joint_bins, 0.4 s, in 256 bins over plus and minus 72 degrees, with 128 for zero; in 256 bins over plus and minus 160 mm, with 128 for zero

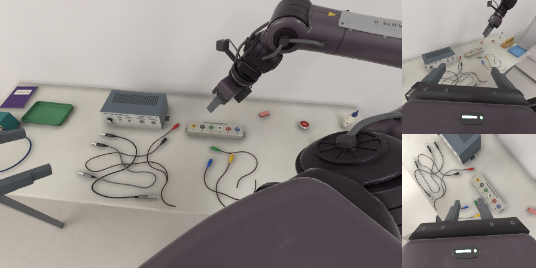R joints 51 103 -49 128 -61 7 -69, 419 -356 1041, 40 20 -90, 21 -97 -13, 42. L joints 42 56 -26 116 -63 22 -117, 468 74 1145, 14 -90 -41, -99 -15 1, 110. Torso joints 761. Camera 112 -48 1464, 47 -38 -80, -63 -78 0

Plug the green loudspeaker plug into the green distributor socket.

123 87 120 102 106 100 108 98 128 128 128 128 128 128 128 255 128
